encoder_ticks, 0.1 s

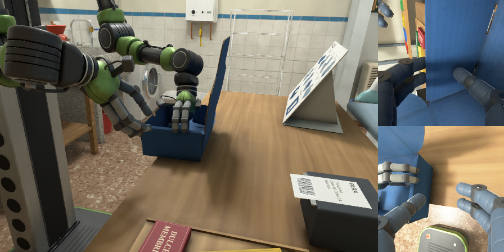R joints 35 -3 105 73 -110 58, 488 -274 1002, 54 39 -74, 21 -92 -34, 40, tips 0 -29 145, 12 28 147, -12 28 146. L joints -26 14 74 21 -71 -61, 539 -160 926, 16 -91 -40, 0 40 -92, 33, tips 0 25 145, 12 -24 146, -12 -24 147. Torso joints 740. Base. Camera 715 -779 1206, -23 90 -37, 97 25 3
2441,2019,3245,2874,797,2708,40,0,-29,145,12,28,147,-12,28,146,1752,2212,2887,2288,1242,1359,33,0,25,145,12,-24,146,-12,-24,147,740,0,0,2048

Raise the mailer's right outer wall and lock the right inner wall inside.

2444,2117,3068,2984,800,2973,41,0,-30,145,12,28,146,-12,28,146,1753,2212,2884,2291,1244,1357,18,0,22,145,12,-20,146,-12,-17,145,740,0,0,2048
